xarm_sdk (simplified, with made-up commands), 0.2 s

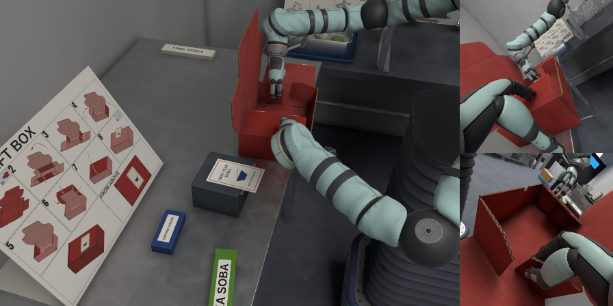R 544 -102 836, -6 0 -100, -5 100 0, 0, tips 13 30 103, 17 39 104, 3 40 103. L 461 155 878, 1 -36 -93, -35 87 -34, 81, tips 13 10 103, 18 -89 104, 2 -92 105. Base. Camera 366 947 1556, 22 -71 -67, -96 -29 -1
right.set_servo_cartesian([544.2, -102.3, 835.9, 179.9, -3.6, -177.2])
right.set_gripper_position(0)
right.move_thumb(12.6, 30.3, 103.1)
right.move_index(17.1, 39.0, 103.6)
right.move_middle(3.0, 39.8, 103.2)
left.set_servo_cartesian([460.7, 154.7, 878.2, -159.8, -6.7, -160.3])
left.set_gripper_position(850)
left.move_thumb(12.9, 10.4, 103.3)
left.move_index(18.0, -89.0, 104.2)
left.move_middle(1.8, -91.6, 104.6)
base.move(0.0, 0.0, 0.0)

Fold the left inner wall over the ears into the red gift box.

right.set_servo_cartesian([543.6, -103.0, 827.9, 179.9, -3.8, -177.0])
right.move_thumb(19.3, 64.2, 83.0)
right.move_index(15.4, 17.4, 88.6)
right.move_middle(4.7, 30.1, 97.1)
left.set_servo_cartesian([468.1, 158.4, 876.4, -162.6, -3.6, -168.8])
left.set_gripper_position(770)
left.move_thumb(13.1, 10.7, 103.6)
left.move_index(17.9, -88.9, 104.1)
left.move_middle(2.7, -81.5, 106.4)
base.move(-0.1, -0.2, 0.0)
